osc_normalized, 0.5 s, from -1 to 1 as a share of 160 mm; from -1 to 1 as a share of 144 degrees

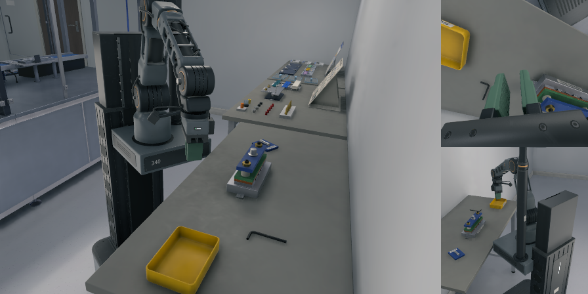R 477 -84 176, 0 -1 -100, -92 40 0, 19. Base. Camera 1076 -477 520, -71 57 -41, 60 79 6

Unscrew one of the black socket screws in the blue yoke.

[0.124, 0.867, -0.048, 0.001, -0.002, -0.218, 0.61, 0.000, 0.000, 0.000]
